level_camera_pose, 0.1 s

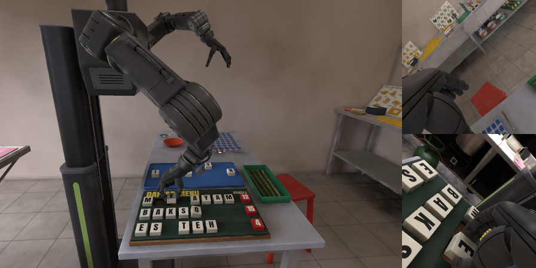R -88 436 614, 0 100 0, -99 0 -11, 25, tips 13 20 104, 20 58 105, 5 57 105, -8 35 47, -18 35 43. L 78 12 1013, 0 100 0, -99 0 -11, 81, tips 13 10 103, 18 -89 104, 3 -90 105, -11 -90 102, -24 -88 86. Base. Camera 482, 1 32 95, 100 -3 0
R478609403500600500401500489025t500500500i500500500m500500500r500500500l500500500 L519503503500600500401500489081t500500500i500500500m500500500r500500500l500500500 B500500500

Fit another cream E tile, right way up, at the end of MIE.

R478612404500600500401500489010t501515496i499493498m500493497r500499501l501499501
